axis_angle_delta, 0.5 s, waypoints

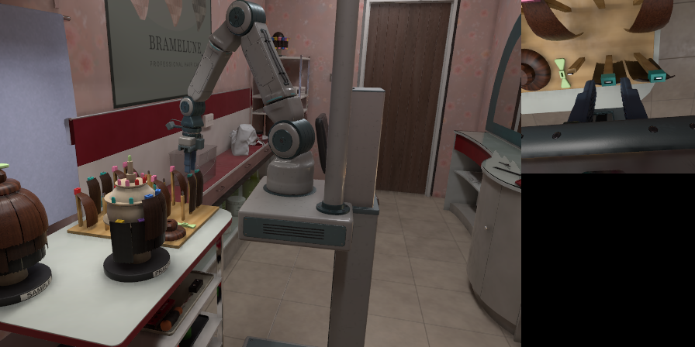R 443 -135 991, 8 0 -100, -5 -100 -1, 29. Base. Camera -76 1142 1355, 19 -94 -27, -98 -20 2

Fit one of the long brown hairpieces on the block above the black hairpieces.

position: 0.0 0.0 -1.8
base: 0.0 0.0 0.0
